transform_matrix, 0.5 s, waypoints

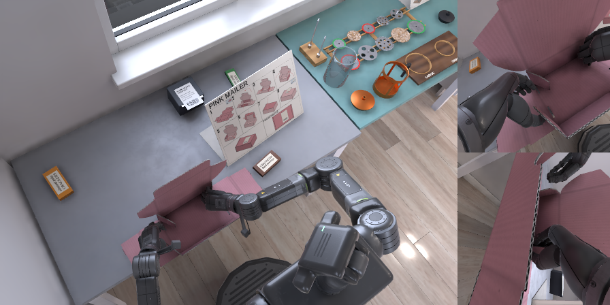R 459 24 20, 56 -24 -79, 43 90 3, 0, tips 14 45 121, 22 57 125, 4 57 124, -12 57 121, -28 56 110. L 414 255 59, -6 -34 -94, -99 14 1, 62, tips 14 -8 124, 21 -85 125, 4 -84 125, -12 -85 122, -28 -87 109. Base. Camera 42 315 1428, 34 -29 -89, -56 -83 5
right matrix: -0.709 0.428 0.561 0.459 0.357 0.903 -0.237 0.024 -0.608 0.032 -0.793 0.020; gripper: 0.000; thumb: 0.014 0.045 0.121; index: 0.022 0.057 0.125; middle: 0.004 0.057 0.124; ring: -0.012 0.057 0.121; little: -0.028 0.056 0.110
left matrix: -0.130 -0.990 -0.060 0.414 -0.931 0.142 -0.336 0.255 0.341 0.012 -0.940 0.059; gripper: 0.062; thumb: 0.014 -0.008 0.124; index: 0.021 -0.085 0.125; middle: 0.004 -0.084 0.125; ring: -0.012 -0.085 0.122; little: -0.028 -0.087 0.109
base: 0.000 0.000 0.000

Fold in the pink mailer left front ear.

right matrix: -0.719 0.432 0.545 0.457 0.355 0.902 -0.248 0.021 -0.598 0.015 -0.801 0.008; thumb: 0.020 0.072 0.106; index: 0.020 0.039 0.117; middle: 0.005 0.050 0.121; ring: -0.012 0.055 0.120; little: -0.027 0.054 0.109
left matrix: -0.133 -0.990 -0.049 0.398 -0.929 0.142 -0.341 0.196 0.344 0.000 -0.939 0.078; gripper: 0.060; thumb: 0.016 -0.011 0.125; index: 0.021 -0.086 0.125; middle: 0.004 -0.085 0.125; ring: -0.012 -0.086 0.122
